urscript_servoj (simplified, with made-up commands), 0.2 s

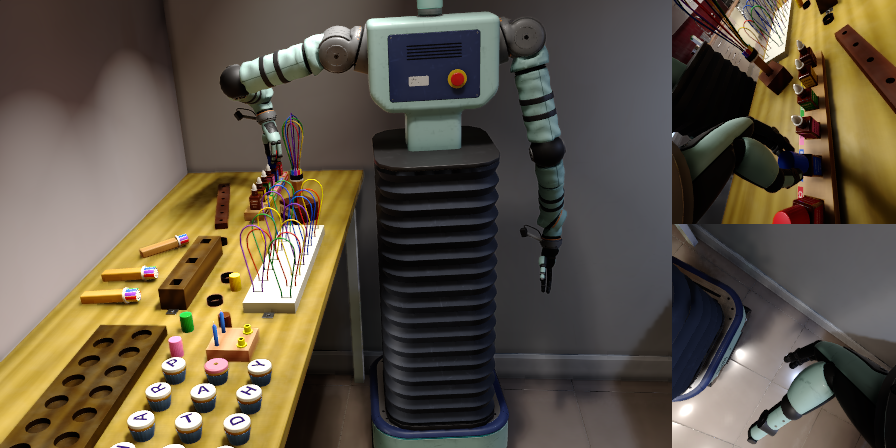R joints -11 13 0 45 34 -51 17, 55 -335 555, -67 24 -70, 64 -27 -72, 81, tips 13 -10 103, 18 89 104, 3 90 105. L joints 12 76 -29 90 130 -109 -102, 295 476 921, 17 10 -98, 80 57 19, 19, tips 13 -23 104, 20 -54 105, 6 -55 105. Torso joints 370. Base. Camera -1944 196 1588, 93 4 -37, 2 -100 -6
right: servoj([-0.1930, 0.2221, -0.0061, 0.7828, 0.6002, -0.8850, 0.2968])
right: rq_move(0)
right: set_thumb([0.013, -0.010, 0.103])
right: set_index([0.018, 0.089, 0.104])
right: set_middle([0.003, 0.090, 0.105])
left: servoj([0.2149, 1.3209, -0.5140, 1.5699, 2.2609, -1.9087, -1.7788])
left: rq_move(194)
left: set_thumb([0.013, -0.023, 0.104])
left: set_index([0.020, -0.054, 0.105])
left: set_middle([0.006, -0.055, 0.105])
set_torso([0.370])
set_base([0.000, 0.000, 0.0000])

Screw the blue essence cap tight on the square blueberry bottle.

left: servoj([0.2515, 1.2998, -0.5499, 1.6311, 2.1712, -2.0635, -2.0149])
left: rq_move(241)
left: set_thumb([0.014, -0.034, 0.101])
left: set_index([0.019, -0.047, 0.103])
left: set_middle([0.005, -0.049, 0.103])
set_base([0.000, 0.000, -0.0002])
